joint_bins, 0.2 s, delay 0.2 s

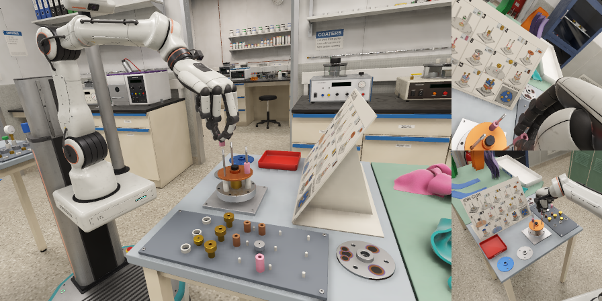R joints -15 -5 103 -24 51 3, 608 142 198, 5 0 -100, 100 8 5, 4, tips 22 54 176, 34 79 178, 8 79 178, -14 60 79, -31 60 72. Torso joints 378. Base. Camera 1050 -327 373, -64 70 -33, 75 65 -7

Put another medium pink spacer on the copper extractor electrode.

128 128 131 129 124 130 0 128 128 128 128 128 128 128 128 128 128 128 128 128 128 128 128 128 128 128
